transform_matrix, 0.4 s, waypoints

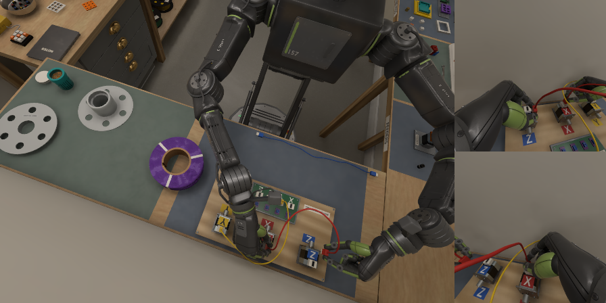R 701 56 106, 6 72 -70, 100 -4 5, 0, tips 15 39 125, 16 56 126, 6 43 74, -10 40 66, -22 39 59. L 662 206 134, 6 -70 -71, -100 -9 0, 3, tips 14 -34 125, 16 -59 126, 7 -45 63, -10 -42 56, -22 -41 51. Base. Camera 703 -105 717, -35 -5 -94, -33 94 7
right matrix: -0.005 0.998 0.062 0.701 0.697 -0.041 0.716 0.056 0.717 0.046 -0.696 0.106; gripper: 0.000; thumb: 0.015 0.039 0.125; index: 0.016 0.056 0.126; middle: 0.006 0.043 0.074; ring: -0.010 0.040 0.066; little: -0.022 0.039 0.059
left matrix: 0.062 -0.996 0.062 0.662 -0.712 -0.087 -0.697 0.206 0.700 -0.001 -0.715 0.134; gripper: 0.003; thumb: 0.014 -0.034 0.125; index: 0.016 -0.059 0.126; middle: 0.007 -0.045 0.063; ring: -0.010 -0.042 0.056; little: -0.022 -0.041 0.051
base: 0.000 0.000 0.000

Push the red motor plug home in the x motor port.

right matrix: -0.004 0.998 0.062 0.701 0.698 -0.041 0.715 0.056 0.717 0.046 -0.696 0.105; thumb: 0.015 0.045 0.124; index: 0.017 0.050 0.124; ring: -0.010 0.040 0.067; little: -0.021 0.039 0.059
left matrix: 0.062 -0.996 0.061 0.662 -0.712 -0.087 -0.697 0.206 0.699 0.000 -0.715 0.134; gripper: 0.000; thumb: 0.015 -0.046 0.121; index: 0.017 -0.049 0.123; ring: -0.010 -0.043 0.056; little: -0.021 -0.041 0.051
